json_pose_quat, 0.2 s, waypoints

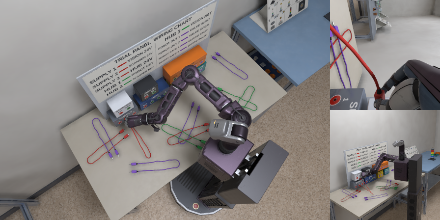R 533 131 154, 77 2 -64, 24 92 32, 3, tips 13 29 104, 13 50 105, 6 38 53, -8 35 47, -18 35 43. Base. Camera 96 320 1322, 25 -29 -92, -77 -64 -1
{"arm": {"position": [0.533, 0.131, 0.154], "rotation": [0.415, 0.181, 0.886, 0.099], "gripper": 0.003, "thumb": [0.013, 0.029, 0.104], "index": [0.013, 0.050, 0.105], "middle": [0.006, 0.038, 0.053], "ring": [-0.008, 0.035, 0.047], "little": [-0.018, 0.035, 0.043]}, "base": [0.000, 0.000, 0.000]}

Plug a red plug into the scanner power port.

{"arm": {"position": [0.534, 0.131, 0.152], "rotation": [0.416, 0.180, 0.886, 0.099], "gripper": 0.000, "thumb": [0.014, 0.041, 0.100], "index": [0.015, 0.039, 0.102], "little": [-0.018, 0.034, 0.043]}}
